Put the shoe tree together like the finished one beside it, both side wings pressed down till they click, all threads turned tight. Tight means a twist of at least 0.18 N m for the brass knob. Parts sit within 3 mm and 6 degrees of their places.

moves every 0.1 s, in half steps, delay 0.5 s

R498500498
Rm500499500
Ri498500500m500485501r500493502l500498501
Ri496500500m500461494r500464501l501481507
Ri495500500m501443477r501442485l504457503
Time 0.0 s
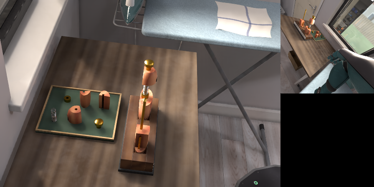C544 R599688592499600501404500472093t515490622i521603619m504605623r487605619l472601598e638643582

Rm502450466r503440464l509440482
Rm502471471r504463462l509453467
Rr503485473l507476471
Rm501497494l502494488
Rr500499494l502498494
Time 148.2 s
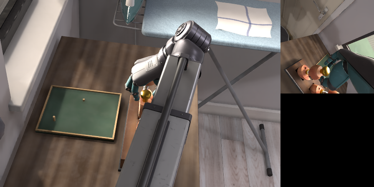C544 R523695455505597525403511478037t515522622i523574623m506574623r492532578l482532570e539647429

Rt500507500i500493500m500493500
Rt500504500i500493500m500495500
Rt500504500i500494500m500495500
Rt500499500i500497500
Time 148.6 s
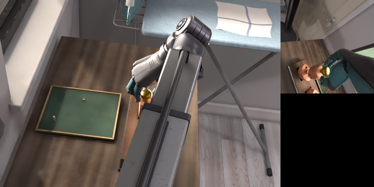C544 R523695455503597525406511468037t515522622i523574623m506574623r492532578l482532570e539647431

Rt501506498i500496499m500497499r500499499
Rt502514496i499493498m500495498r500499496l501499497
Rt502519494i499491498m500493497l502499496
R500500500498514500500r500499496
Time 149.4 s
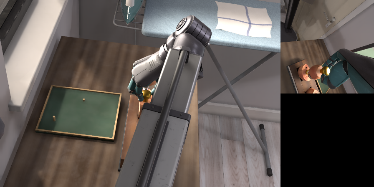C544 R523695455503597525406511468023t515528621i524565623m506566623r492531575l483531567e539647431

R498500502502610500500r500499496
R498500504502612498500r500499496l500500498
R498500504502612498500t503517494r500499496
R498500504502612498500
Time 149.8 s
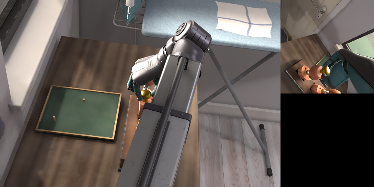C544 R523695455513597520401511510022t514528621i524565623m506566622r492530571l484530562e537647422

R500500506502610498500r500500497l500501499
R500500506502610498500
R502500506502612496500
R502500506500612496500t504517494r499500497l501501499
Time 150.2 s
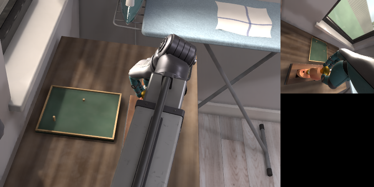C544 R523695454523597502447511584022t514528621i524565623m506566622r492528567l483530559e526648409

R502500506500610496500
R504500506500612496500
R504500504500612498500
R506500504500610498500
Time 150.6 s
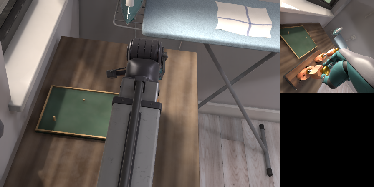C544 R522695455519597487515510598022t514528621i524565623m506566622r492528565l483531557e511648409

R506500504498610498500
R504500502498602498500
R504500502496582498500
R504500500496554500500i498490497r500501499l500500501
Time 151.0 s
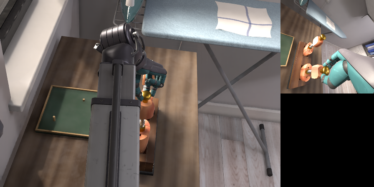C544 R522695455504597478581510557022t515528621i525565623m506566622r492528564l483531556e501648423

R502500502498524500500
hold
hold
Rt502513496i498492498m500494498
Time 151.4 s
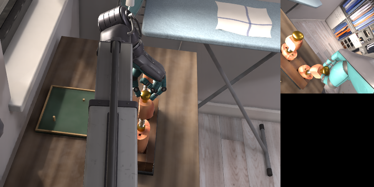C544 R523695455489597481599509490022t515528621i525565623m506566622r492528564l483531556e501647439

Rt501504499i499497500m500498500
Rt500499500i500501500m500501500r500499500
R502500500500496500500r500499500
R500500500500474500500t500499500r500500499
R500498500500446502500i500501500m500501500r500501500
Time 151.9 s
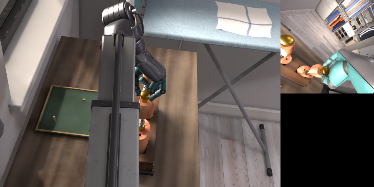C544 R523695455487597481598509480023t515528621i524566623m506567623r492529564l483531556e502648442

R498500500500418502500t500497500i500503500m500503500
R498500500500400500500t500495500i500506500m500505500r500500503l500500504
R498500498500392500500r500499506
R498500498500388500500m500503500r499501509l500500509
R500502498500388500500i499501500r499502507
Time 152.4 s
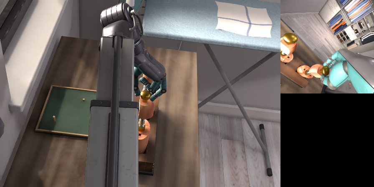C544 R522695455490597479600510499026t515526622i524567623m506568623r492529564l483531557e500647438

R500502498502390502500r499501504l500500506
R500500496502390502500r500501503l500500504
R500498496500390502500r500501503l500501502
R502500496500390504500l500501502
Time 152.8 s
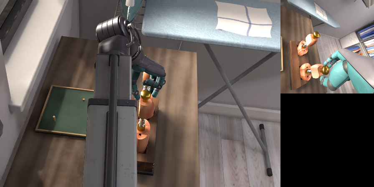C544 R522695455508597477572510568036t515522622i524573623m506573623r492529571l482531562e501648421

R504500498500388504500l500501502
R504500498500390504500l500501502
R506500498500388504500l500501502
R506502498500388504500
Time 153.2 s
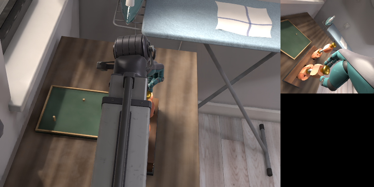C544 R522695455523597489501511599037t515521622i524573623m506574623r491531577l482531568e512648408

R506500500500388504500
R506500502498390502500
R506500502498394502500
R506500502498412502500
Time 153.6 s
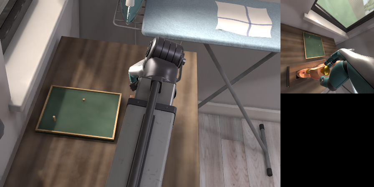C544 R522695454524597509429511570037t515521622i523573623m506574623r491531578l482532570e527648410

R506500502496436502500
R504500502496464502500
hold
hold
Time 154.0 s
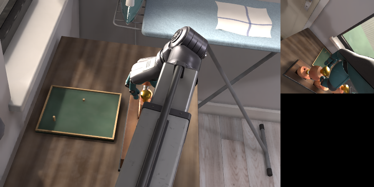C544 R523695454511597523401512498037t515521622i523573623m506574623r491531578l482532570e538647424

Rt500501500i500499500m500499500
R502500500500500500500t500505500i500495500m500495500
Rt500508500i500494500m500492500
Rt500506500m500495500
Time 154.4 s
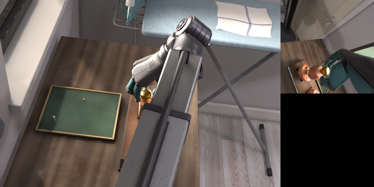C544 R523695455502597524406510468037t515521622i523573623m506574623r491531578l482532570e540647431

Ri500495500m500495500
Ri500499499m500498499
Rt501509497i500496499m500495498r500499497l501499498
Rt502516495i499494499m500492497r500499496l501499496
R500500502500504500500t502517495i499493499m500491497r500499496l502499496
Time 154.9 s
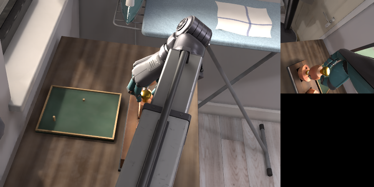C544 R523695454502597524406510468026t515527622i523568623m506568623r491531578l482532570e540647431

R500500502500524498500t501514496r500499496l502499496
R500502502502550498500t501511497i499495499m499493498r500499496l501500496
R498502500502578500500i499494499m499492498r500499496l501499496
R498502500502598500500r500499496l501499496
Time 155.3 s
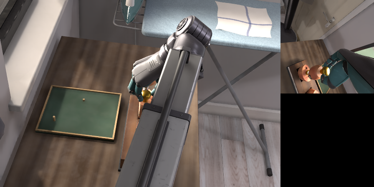C544 R523695454502597524406510468023t515528621i524566622m506567623r491531577l482532569e540647431

R498502502502610500500t501514495m500491497r500499496l501500496
R498502504502612500500t501516495i499493498r500499496
R498502504502610500500t501517494i499492498m500490496r500499496
R500502504502610498500r500500496l500500498
